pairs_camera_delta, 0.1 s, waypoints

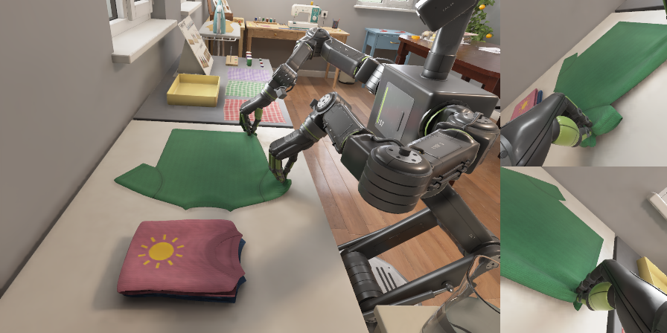R 1 -126 1115, -4 85 52, -100 -2 -5, 0, tips 13 40 125, 21 52 126, 4 51 126, -13 47 121, -28 49 109. L 85 19 853, -5 85 52, 100 2 5, 0, tips 15 -38 125, 23 -49 125, 4 -46 126, -13 -47 122, -27 -49 109. Base. Camera 495, 7 -85 -52

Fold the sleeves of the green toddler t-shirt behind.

R: position x=-5 y=-8 z=-5 rotation rx=+0.1 ry=+1.4 rz=-2.3 thumb thumb_x=+5 thumb_y=+33 thumb_z=-17 index index_x=-1 index_y=-18 index_z=-8 middle middle_x=+1 middle_y=-11 middle_z=-6 ring ring_x=+0 ring_y=+0 ring_z=+0 little little_x=+0 little_y=+1 little_z=+0 | L: position x=-12 y=-20 z=-12 rotation rx=-0.1 ry=+1.4 rz=-2.4 grip=+1 thumb thumb_x=+4 thumb_y=-33 thumb_z=-16 index index_x=-4 index_y=+16 index_z=-7 middle middle_x=+1 middle_y=+8 middle_z=-4 ring ring_x=+0 ring_y=+0 ring_z=+0 little little_x=-1 little_y=-1 little_z=-1 | base forward=+0 left=+0 turn_left=+0.0
